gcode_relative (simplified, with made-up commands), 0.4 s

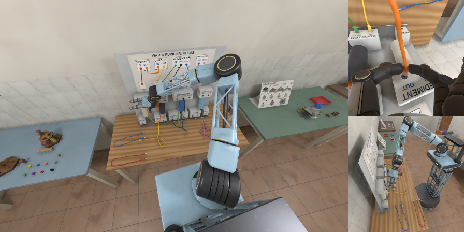R 782 223 1149, 45 31 -84, 4 93 37, 8, tips 0 -17 157, 30 126 155, 0 14 159, -30 126 155. Base. Head -16 50. Camera 14 183 1892, 62 -18 -77, -28 -96 0

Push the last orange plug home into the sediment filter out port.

G91 G1 X0.9 Y-0.7 Z2.5 A5.2 B3.1 C3.3 S0.0
